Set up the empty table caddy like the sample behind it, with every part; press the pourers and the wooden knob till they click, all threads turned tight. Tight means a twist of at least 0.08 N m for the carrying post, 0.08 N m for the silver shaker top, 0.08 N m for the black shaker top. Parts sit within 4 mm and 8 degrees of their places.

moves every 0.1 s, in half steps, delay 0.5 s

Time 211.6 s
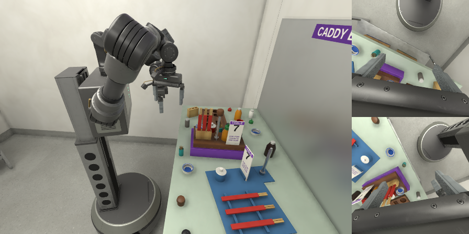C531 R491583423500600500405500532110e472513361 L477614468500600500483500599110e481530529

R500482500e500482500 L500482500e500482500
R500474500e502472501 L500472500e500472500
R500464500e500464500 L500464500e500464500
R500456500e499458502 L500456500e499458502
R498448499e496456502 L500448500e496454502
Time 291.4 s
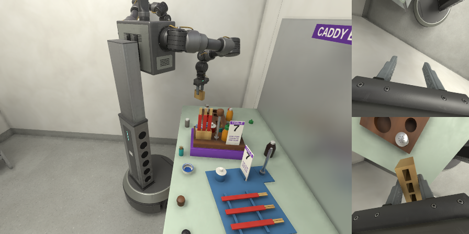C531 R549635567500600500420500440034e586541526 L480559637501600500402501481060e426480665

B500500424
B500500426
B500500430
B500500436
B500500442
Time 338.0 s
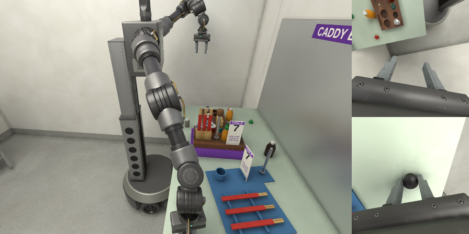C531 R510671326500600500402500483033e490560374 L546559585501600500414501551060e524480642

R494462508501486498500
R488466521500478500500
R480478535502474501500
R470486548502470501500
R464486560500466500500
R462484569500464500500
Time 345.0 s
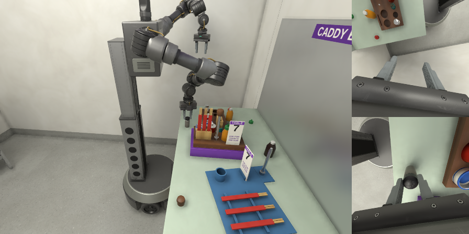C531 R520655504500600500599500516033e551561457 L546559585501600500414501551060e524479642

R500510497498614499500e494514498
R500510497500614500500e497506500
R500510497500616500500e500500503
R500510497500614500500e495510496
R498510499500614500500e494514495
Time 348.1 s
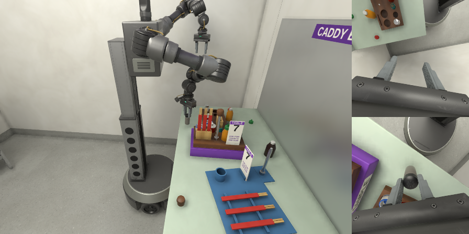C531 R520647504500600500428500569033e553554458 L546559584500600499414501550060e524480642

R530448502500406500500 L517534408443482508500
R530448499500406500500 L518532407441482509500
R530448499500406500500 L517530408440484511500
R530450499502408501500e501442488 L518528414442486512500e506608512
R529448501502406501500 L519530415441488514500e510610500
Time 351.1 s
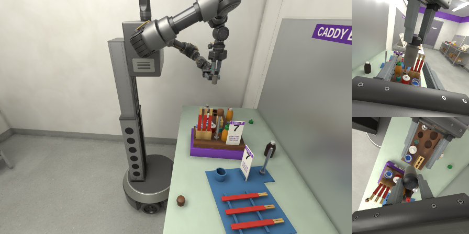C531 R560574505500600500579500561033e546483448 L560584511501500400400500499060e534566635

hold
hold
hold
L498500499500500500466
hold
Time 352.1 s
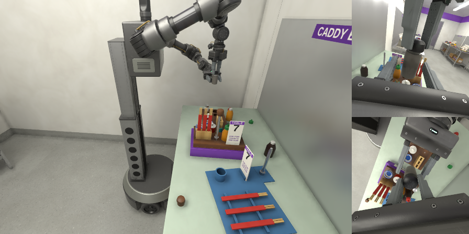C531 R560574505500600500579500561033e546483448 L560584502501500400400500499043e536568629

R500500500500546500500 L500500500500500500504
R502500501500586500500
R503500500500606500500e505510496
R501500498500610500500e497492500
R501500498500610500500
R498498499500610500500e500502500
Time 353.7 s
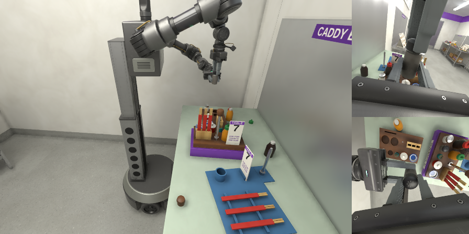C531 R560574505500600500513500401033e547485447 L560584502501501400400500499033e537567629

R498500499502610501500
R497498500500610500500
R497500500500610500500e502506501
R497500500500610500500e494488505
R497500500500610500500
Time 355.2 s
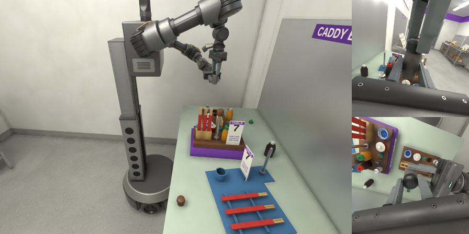C531 R560574504500600500461500592033e548488446 L560584502501500400400500499033e536567629

hold
R498500499500494500500
R498500499500454500500e495488504
R500500500500414500500
R500498500500394500500
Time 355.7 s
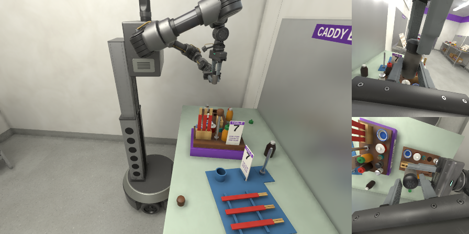C531 R560574505500600500461500592043e548488446 L560584502501500400400500499033e536568629

R501498498500392500500e493484503
R501500498500390500500
R501500498500390500500
R500500500502390501500e492484504
R502500501503390500500
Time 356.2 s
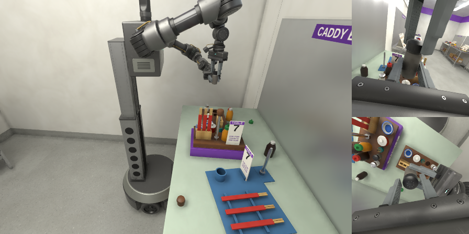C531 R560574504500600500426500568043e547485447 L560584502501500400400500499033e536568629

R502498501501390498500
R500498500500390500500
R500500500500390500500e491484509
R500500503501390498500
R500498503501392498500
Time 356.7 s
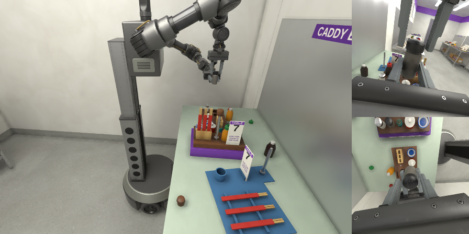C531 R560574504500600500404500471043e545481448 L560584502501500400400500499033e536567629

R500500500500390500500e490482510
R500500500500390500500
R499500502500390500500
R499500502500390500500
R499500502500390500500e490482510
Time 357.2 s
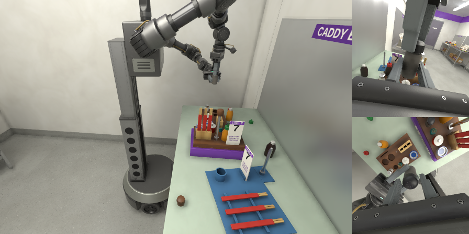C531 R560574504500600500466500406043e544478450 L560584502501500400400500499033e536568629

R497498500502390501500
R497498500502390501500
R497500500501390498500e487484511
R498500499501390498500
R498500499500392500500
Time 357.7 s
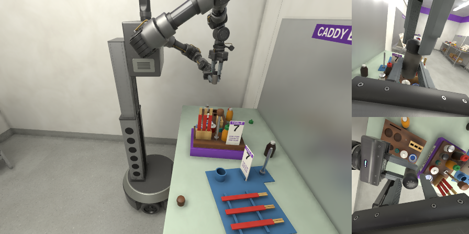C531 R560574505500600500571500429043e541473453 L560584502501500400400500499033e536567629

R499498502500400500500
R500500500500438500500e493488510
R500500500500478500500
hold
hold
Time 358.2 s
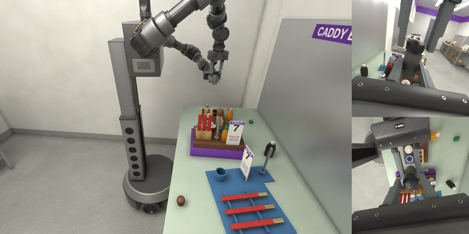C531 R560574505500600500597500525043e538470456 L560584502501500400400500499033e536568629

R498500499500500500487
hold
hold
hold
R500500500500508500500
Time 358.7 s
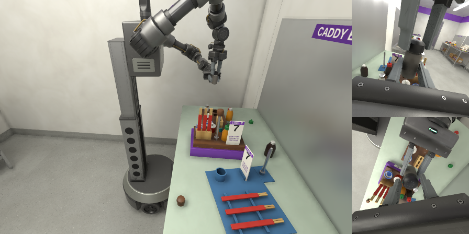C531 R560574505500600499580500560043e537468457 L560584502501500400400500499033e536568629

R500500500500546500500
R502500501500588500500
R503500500500606500500
R501500498500608500500e509512487
R501500498500608500500
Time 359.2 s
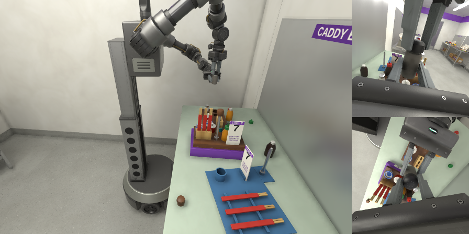C531 R560574505500600499581500559033e537468457 L560584502501500400400500499033e536567629

R500500500500610500500
R500500500500610500500e508514489
R501500498500608500500
R500500497500610500500
R500500497500610500500e507514490
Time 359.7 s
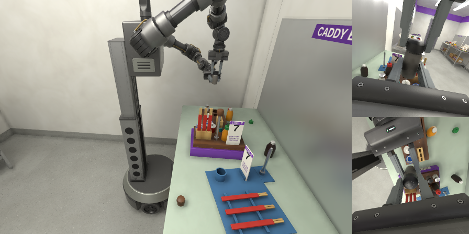C531 R560574505500600500595500469033e540472454 L560584502501500400400500499033e537567629

R500500497499610502500
R498500499499610502500
R498500499500610500500e507512490
R498500499500610500500
R498500499500608500500
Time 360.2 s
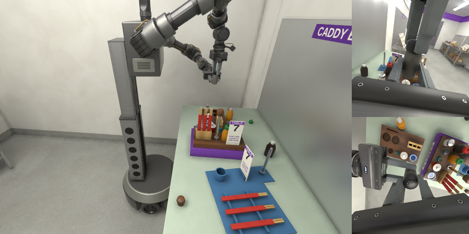C531 R560574505500600500532500405033e542476451 L560584502501500400400500499033e537567629

R498500499500608500500
R498500499500612500500e505512494
R497500500500610500500
R497500500500608500500
R497500500500608500500e506512495
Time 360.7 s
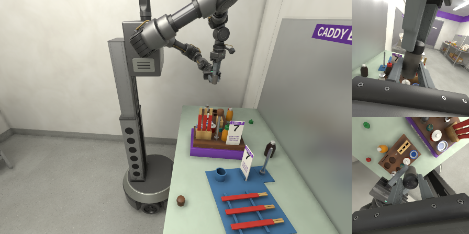C531 R560574504500600500435500424033e545479449 L560584502501500400400500499033e537567629

R497500500500610500500
R497500500500610500500
R499500502500610500500e506512499
R499500502500602500500
R499500502500564500500
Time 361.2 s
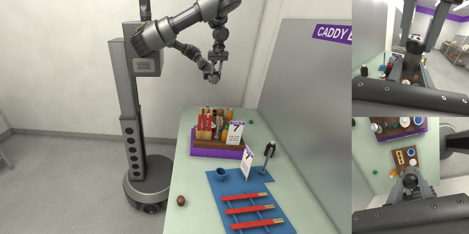C531 R560574504501600500404500527033e547484447 L560584502501500400400500499033e536567629

hold
R500500500500504500500
hold
R500500500500500500510
hold
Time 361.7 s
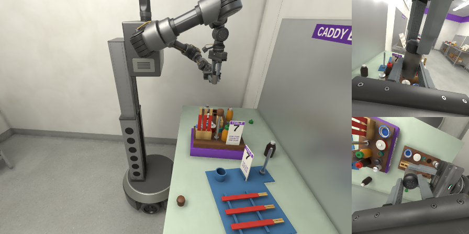C531 R559574504501600500460501592033e548488447 L560584502501500400400500499033e536567629

hold
hold
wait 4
R498500499500492500500
R498500499500454500500
R501498498500414500500e494486501
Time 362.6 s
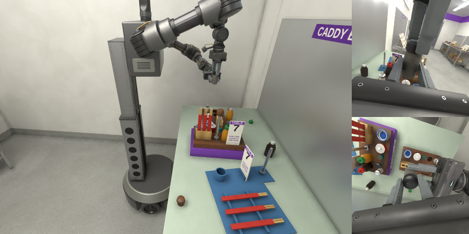C531 R560574504500600500462500592035e548488447 L560584502501500400400500499033e536568629

R500498500500394500500
R500498500500390500500e493484500
R500500500502390501500
R501500498500392500500e492484501
R501500498501390498500
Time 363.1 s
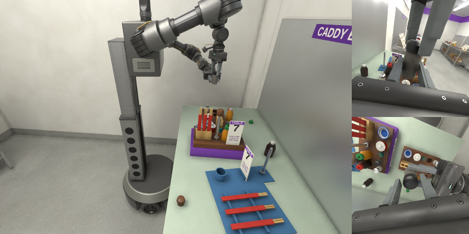C531 R560575504500600500441500581043e548486447 L560584502501500400400500499033e536567629

R500500500501390498500
R500500500500390500500e493484507
R502498501500390500500
R502498501500390500500
R502500501500390500500e493484507
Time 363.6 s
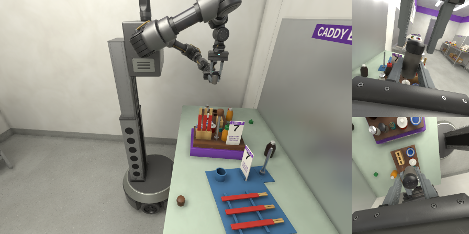C531 R560574504500600500400500491043e546483447 L560584502501500400400500499033e536568629

R502500501501390498500
R499500502501392498500
R499500502500390500500e492484511
R500498500500390500500
R499498502502390501500
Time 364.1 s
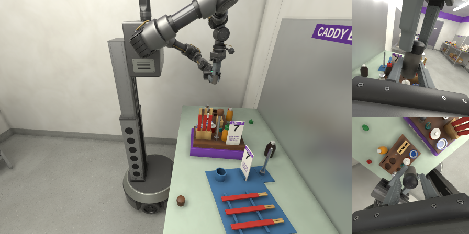C531 R560574504500600500457500410043e544479450 L560584502501500400400500499033e536568629

R499500502502390501500e490484510
R499500502501390498500
R497500500501390498500
R497500500500390500500e489484512
R497500500500390500500
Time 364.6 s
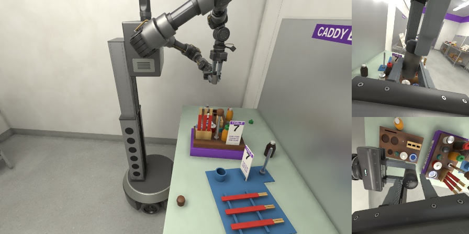C531 R560574505500600500555500417043e542475452 L560584502501500400400500499033e536568629

R497500500500392500500
R498498499502400501500
R500498500500436500500e493488507
R500500500501476498500
hold
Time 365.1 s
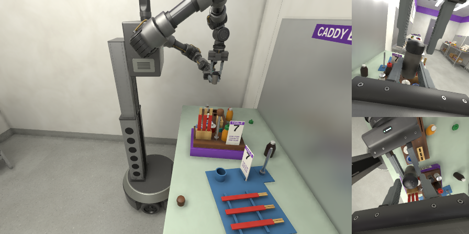C531 R560574505500600500600500505043e539471456 L560584502501500400400500499033e536568629

hold
R500500500500500500486
hold
hold
hold
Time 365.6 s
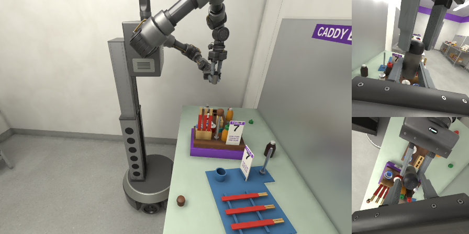C531 R560574505500600500580500560043e538469457 L560584502501500400400500499033e536567629

R500500500500508500500
R500500500499546502500
R500500500499588502500
R501500498500606500500e508512489
R501500498500610500500
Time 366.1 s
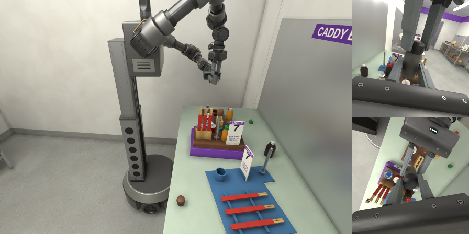C531 R560574505500600500580500560033e538469457 L560584502501500400400500499033e536568629

R500500500499608502500
R500500500499608502500e509514491
R500500500500610500500
R501500498500610500500
R500500497500610500500
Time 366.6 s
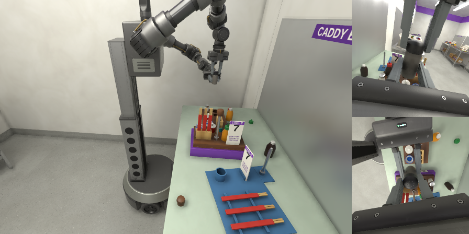C531 R560574505500600500599500489033e540472454 L560584502501500400400500499033e537567629

R500500497499610502500e507512490
R500500497499610502500
R498500499500610500500
R498500499500610500500e507514490
R498500499500610500500
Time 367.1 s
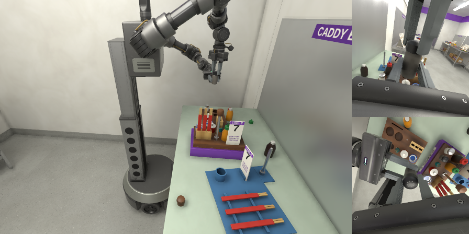C531 R560575505500600500551500414033e542475452 L560584502501501400400500499033e537567629

R498500499500610500500
R498500499499610502500e507514493
R498500499499608502500
R497500500500610500500
R497500500500610500500e505512494
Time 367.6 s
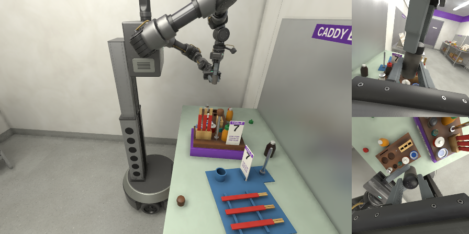C531 R560575504500600500443500418033e545480449 L560584502501501400400500499033e537567629

R497500500500610500500
R497500500500610500500
R497500500500610500500e507512497
R499500502499610502500
R499500502499602502500
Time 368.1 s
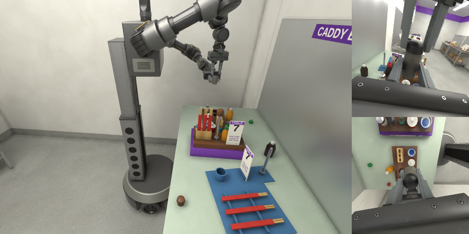C531 R560575504500600500400500496033e546483447 L560584502501500400400500499033e536567629

R500500500500564500500
R500500500
hold
R498500499500502500500
hold
